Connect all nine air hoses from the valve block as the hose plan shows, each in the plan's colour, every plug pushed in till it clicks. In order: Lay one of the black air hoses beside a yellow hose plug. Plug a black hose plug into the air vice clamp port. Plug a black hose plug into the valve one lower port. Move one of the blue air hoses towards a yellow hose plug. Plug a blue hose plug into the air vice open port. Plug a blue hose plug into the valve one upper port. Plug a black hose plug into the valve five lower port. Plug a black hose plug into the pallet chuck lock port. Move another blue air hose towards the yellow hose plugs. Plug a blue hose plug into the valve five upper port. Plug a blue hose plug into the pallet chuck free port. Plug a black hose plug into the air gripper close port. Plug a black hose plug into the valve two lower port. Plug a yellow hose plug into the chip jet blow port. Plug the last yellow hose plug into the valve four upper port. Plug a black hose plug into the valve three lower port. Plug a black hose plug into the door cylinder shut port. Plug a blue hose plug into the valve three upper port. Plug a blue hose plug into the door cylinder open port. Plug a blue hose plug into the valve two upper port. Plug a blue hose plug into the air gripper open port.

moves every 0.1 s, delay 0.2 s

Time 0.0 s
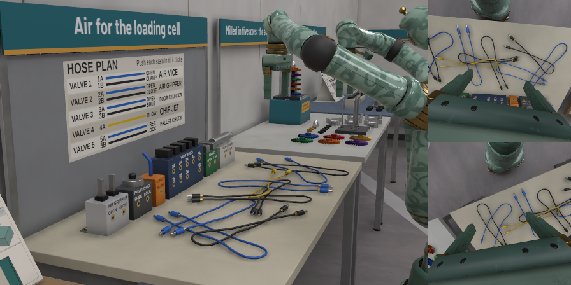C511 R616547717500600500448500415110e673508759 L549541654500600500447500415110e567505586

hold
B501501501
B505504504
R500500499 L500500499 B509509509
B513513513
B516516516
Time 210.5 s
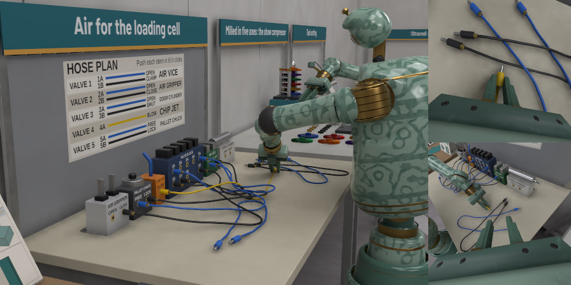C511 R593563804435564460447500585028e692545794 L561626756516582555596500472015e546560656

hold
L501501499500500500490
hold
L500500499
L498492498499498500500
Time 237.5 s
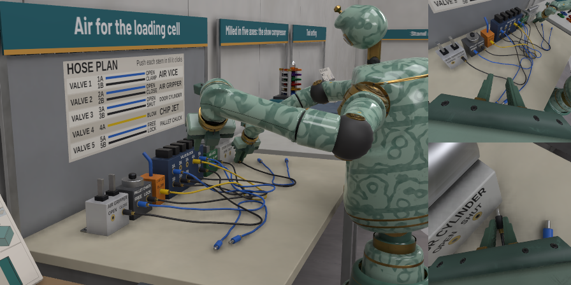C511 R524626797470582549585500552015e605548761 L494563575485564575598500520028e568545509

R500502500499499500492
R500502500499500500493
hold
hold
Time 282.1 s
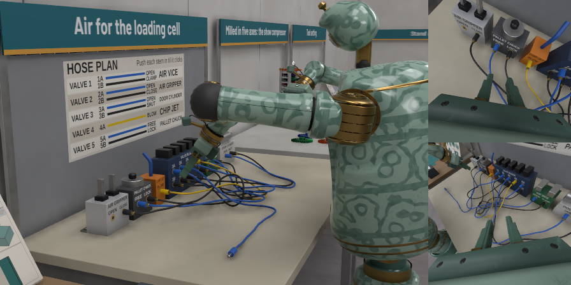C511 R561563727435564460448500585028e659546717 L481594617443582500499499600028e498529549

L525498457499468500500e503487502
L526500456499468499500e501495499
L526499456499467499500
L527499456499467500500
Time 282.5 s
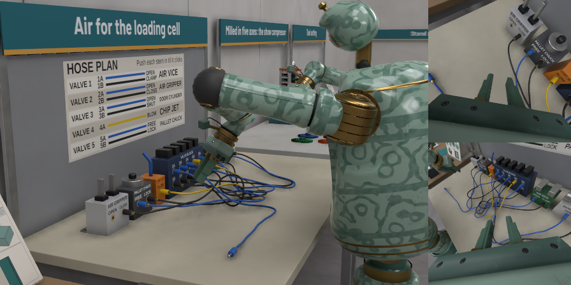C511 R561563728435564460448500585028e659547717 L491594602448582478460499592028e499523549

L527499457499468500500
L528501457499468499500
L528504457499468499500
L528514458499471499500e496514479
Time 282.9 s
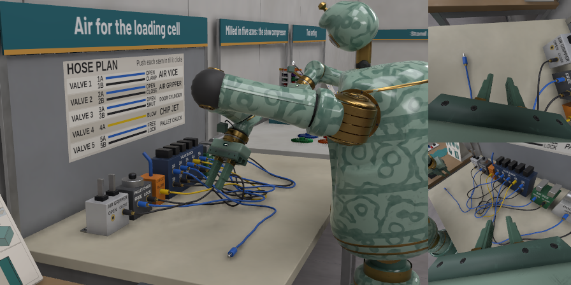C511 R561563728435564460448500585028e659547717 L504594582466582454419499559028e498525544

L526522461499476500500
L520524471499484500500
L513520481500491499500
L506512491
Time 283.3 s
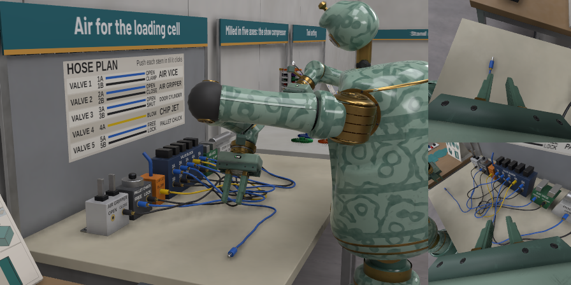C511 R561563727435564460448500585028e659546717 L513603568481582446406499533028e497533535

hold
hold
hold
hold
hold
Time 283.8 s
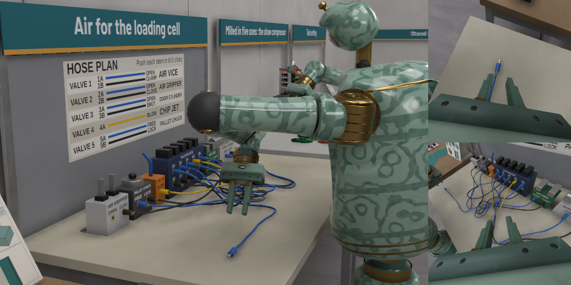C511 R561563727435564460448500585028e659546717 L514605567482582446405500531028e497536533

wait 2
L499506495
L498514489500501500500
L496525481500503500500
L494531476500504500500
L495532477500503501500
